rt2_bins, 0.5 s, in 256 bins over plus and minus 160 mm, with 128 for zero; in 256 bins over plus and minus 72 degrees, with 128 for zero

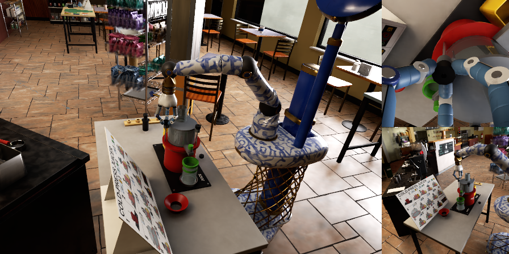R 607 -40 274, 1 -1 -100, -98 -18 -1, 20, tips 0 -20 146, 15 8 146, -14 8 146. Base. Camera 924 1011 878, -34 -80 -50, -94 34 9

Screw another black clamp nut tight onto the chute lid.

0 130 128 129 129 136 191 210 128 109 136 149 143 142 109 144 142 128 128 128
